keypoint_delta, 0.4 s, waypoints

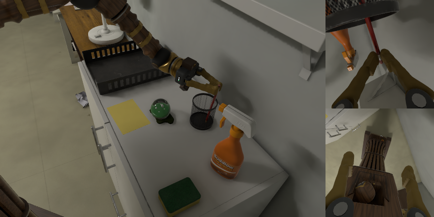R -248 201 185, 0 100 0, -31 0 -95, 100. L 168 437 551, 78 9 -62, 62 0 79, 6. Camera 600, 1 69 72, 100 -2 0

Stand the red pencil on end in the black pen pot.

R500500500 L500501500497500496503501503
